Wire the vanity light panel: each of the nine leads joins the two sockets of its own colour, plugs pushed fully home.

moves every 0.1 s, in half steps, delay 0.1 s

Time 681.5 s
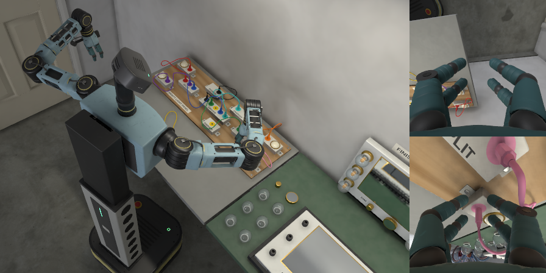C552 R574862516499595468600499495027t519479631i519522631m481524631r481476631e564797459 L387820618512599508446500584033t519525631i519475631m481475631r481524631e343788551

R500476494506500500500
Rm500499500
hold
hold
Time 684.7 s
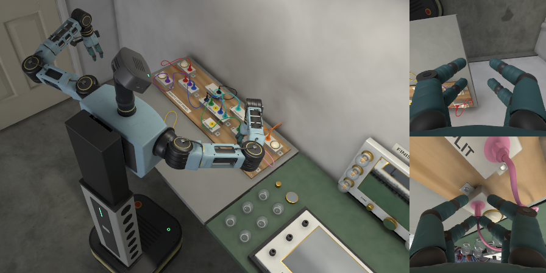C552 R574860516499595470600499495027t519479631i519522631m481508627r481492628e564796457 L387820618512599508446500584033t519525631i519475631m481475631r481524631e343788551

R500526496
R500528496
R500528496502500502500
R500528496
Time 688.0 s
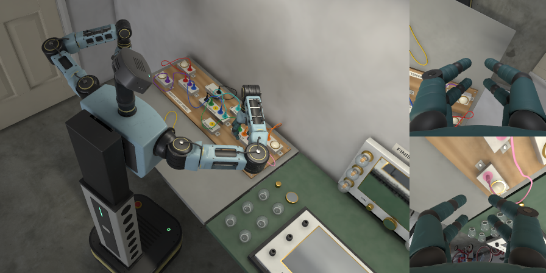C552 R565830511500598478600499496031t519476631i519524631m481524631r481476631e566787448 L427821591493599487410499544019t519518631i519483631m481483631r481517631e359781572

R417416455516500502500 L533498406464480514500
R415418453518500502500 L527496404462482514500
R413422453518502502500 L523498404460484512500
R415424455516502502500 L521498402460484510500
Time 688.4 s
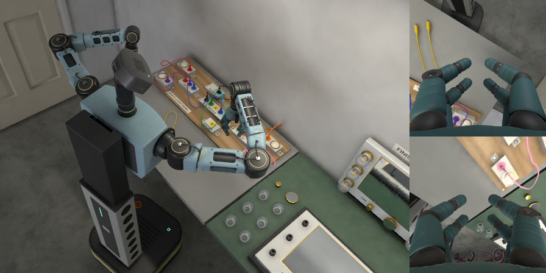C552 R551816504501599489600499496031t519476631i519524631m481524631r481476631e565781439 L433821574487593466406499533019t519518631i519483631m481483631r481518631e365779577

R422432459514500502500 L519500404460484510500
R434442465512500502500 L519500406460484508500
R452460475510500502500 L517500416464486508500
R468474482 L515500428468488506500
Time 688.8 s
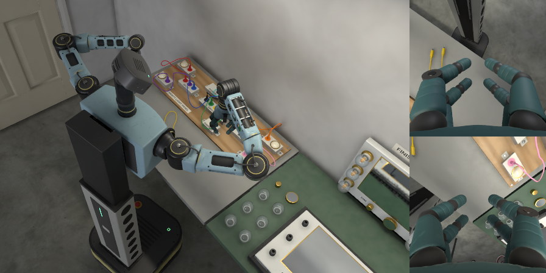C552 R539805498501600498600499496031t519476631i519524631m481524631r481476631e564778433 L436821557485582445403499525019t519518631i519483631m481483631r481518631e368779579

R482486490 L509500448476490504500
L506500466484492500500
L502500482492496500500
hold
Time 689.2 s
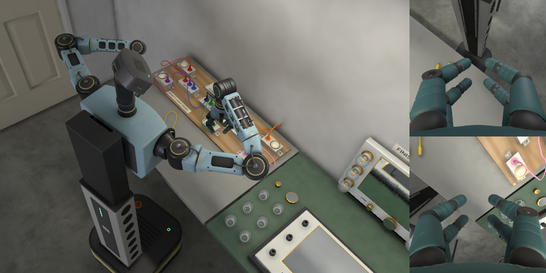C552 R536802496500600500600500496031t519476631i519524631m481524631r481476631e564777432 L438821549487574434402499519019t519518631i519483631m481483631r481518631e369781580

L500498496
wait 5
R498498500
hold
hold
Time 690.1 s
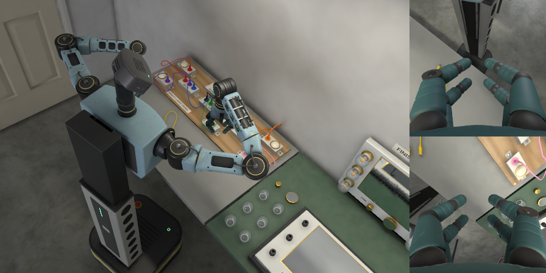C552 R536802496500600500600500496031t519476631i519524631m481524631r481476631e564777432 L438820548487574434402500519019t519518631i519483631m481483631r481518631e369781580

hold
B500500499
B500496490
B501489475
B501481458
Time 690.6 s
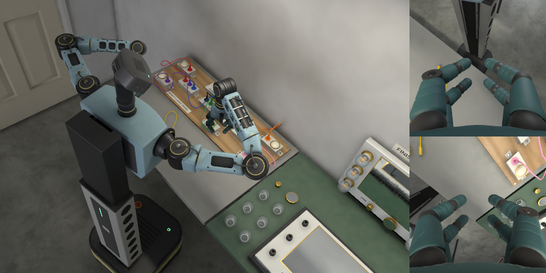C552 R536802494500600499600500494031t519476631i519524631m481524631r481476631e564776427 L440821548486574434402500521019t519518631i519483631m481483631r481518631e374781581

B501475444
B501471435
R500500494502500500500 B501470433
B501472437
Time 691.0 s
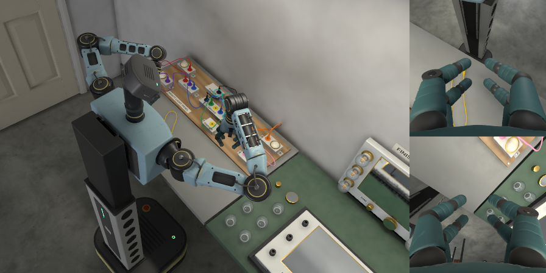C552 R547802474500600499598500479031t519476631i519524631m481524631r481476631e564777406 L459820541476574437406500535019t519518631i519483631m481483631r481518631e396781584

B500477447
B500483461
B500490478
hold
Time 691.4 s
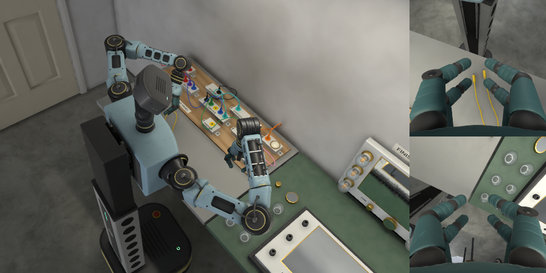C552 R554802449500600500593500463031t519476631i519524631m481524631r481476631e560776379 L479820530466574442414499550019t519518631i519483631m481483631r481518631e425781582

hold
hold
hold
hold
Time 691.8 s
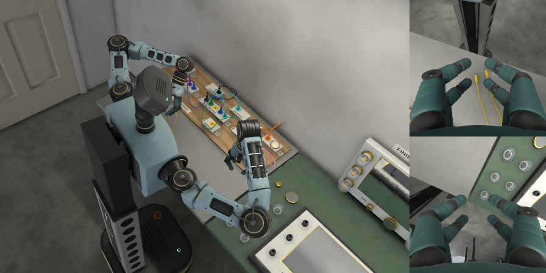C552 R554802450500600500593500463031t519476631i519524631m481524631r481476631e560776379 L479820530466574442414500550019t519518631i519483631m481483631r481518631e425781582

hold
hold
hold
hold
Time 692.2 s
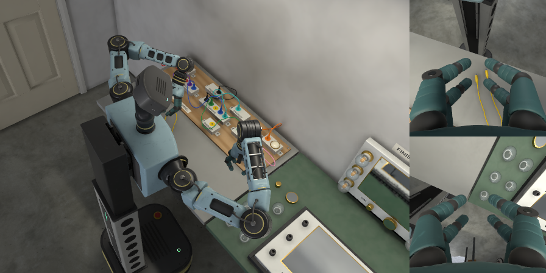C552 R554802449500600500593500463031t519476631i519524631m481524631r481476631e560776379 L480820530466574442414500550019t519518631i519483631m481483631r481518631e425781582

L498510500496498502500
L500522500492498504500
L500544502484494508500
L502564506478492512500
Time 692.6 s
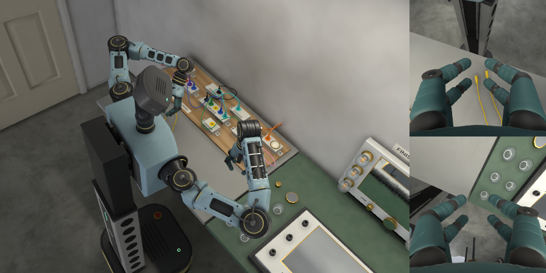C552 R554802449500600500593500463031t519476631i519524631m481524631r481476631e560776379 L480823530465571439413500550019t519518631i519483631m481483631r481518631e425782582

L502582508472490514500
L502590508468488516500
L502594508466488516500
L502596508466488516500
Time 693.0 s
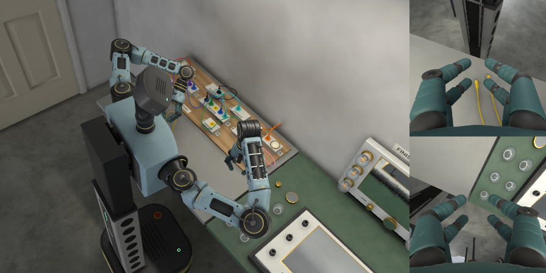C552 R554802449500600500593500463031t519476631i519524631m481524631r481476631e560776379 L480836531463556426410500544019t519518631i519483631m481483631r481518631e428788583

L502596508468488514500e542538502
L502592506470488512500
L502580506474490510500
L500566504478492508500
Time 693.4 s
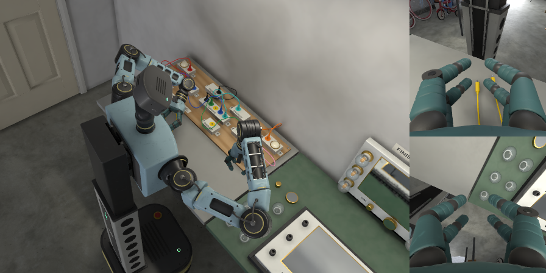C552 R554802449500600500593500463031t519476631i519524631m481524631r481476631e560777379 L481850532464538415408500539019t519518631i519483631m481483631r481518631e433793583

L498546502484494506500
L498530500490496504500
L498516500
hold
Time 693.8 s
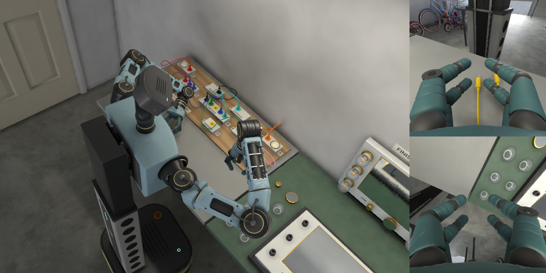C552 R554802449500600500593500463031t519476631i519524631m481524631r481476631e560777379 L481859533466526410406500535019t519518631i519483631m481483631r481518631e438799582

hold
hold
L496506492t500501500i500498500m500498500r500502500
L494516486500502500500
L490528480500504500500r500501500
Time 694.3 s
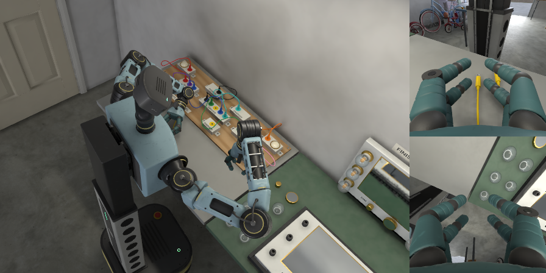C552 R554802449500600500593500463031t519476631i519524631m481524631r481476631e560777379 L481861533466526410406500535019t519518631i519482631m481482631r481518631e439800582

L490534478
L490538478502504498500
L490536480
L492530486
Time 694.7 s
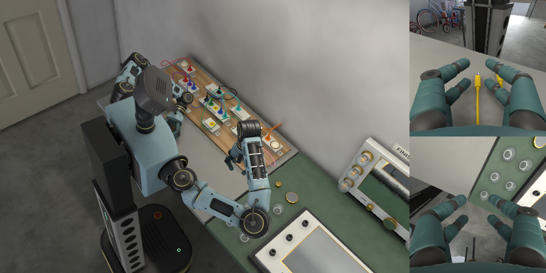C552 R554802449500600500593500463031t519476631i519524631m481524631r481476631e560777379 L480866530464526410407500537022t519519631i519481631m481481631r481519631e440803581

L494522492
hold
hold
hold
